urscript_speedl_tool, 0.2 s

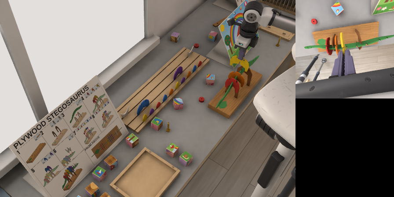R 390 1004 1111, 0 100 1, 56 -1 83, 3. Base. Camera 1232, -1 75 66, 100 1 0

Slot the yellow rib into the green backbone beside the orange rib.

speedl(in_tool([-0.060, 0.018, 0.081, 0.00, 0.02, 0.26]), a=5)
rq_move(255)
set_base([0.000, 0.000, 0.00])
